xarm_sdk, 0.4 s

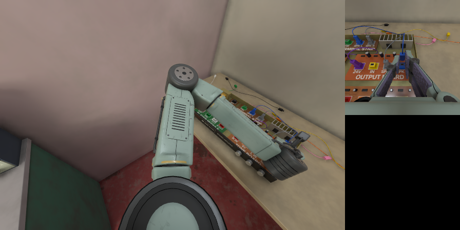R 489 -463 82, 52 -68 -52, -80 -60 -1, 12. Base. Camera 234 0 547, 67 0 -75, 0 -100 0
arm.set_servo_cartesian([489.0, -462.9, 81.8, -179.1, -58.5, -53.9])
arm.set_gripper_position(84)
base.move(0.0, 0.0, 0.0)

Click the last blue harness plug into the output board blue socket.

arm.set_servo_cartesian([489.1, -462.5, 77.1, -178.7, -58.5, -54.4])
arm.set_gripper_position(0)
base.move(0.1, -0.1, 0.0)
